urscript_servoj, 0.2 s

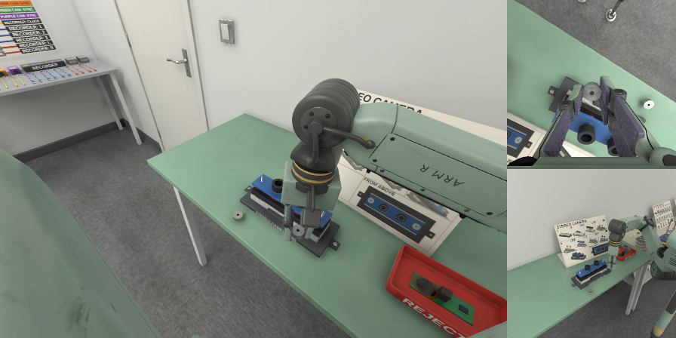R joints 42 105 -57 134 -55 101 -109, 468 140 115, 0 0 -100, -47 88 0, 24. Torso joints 587. Base. Camera 221 54 477, 59 48 -64, 63 -77 0
servoj([0.7415, 1.8362, -0.9867, 2.3378, -0.9652, 1.7707, -1.8962])
rq_move(203)
set_torso([0.587])
set_base([0.000, 0.000, 0.0000])

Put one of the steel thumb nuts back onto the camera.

servoj([0.7454, 1.8493, -0.9816, 2.2242, -0.9740, 1.8282, -2.2710])
rq_move(211)
set_torso([0.588])
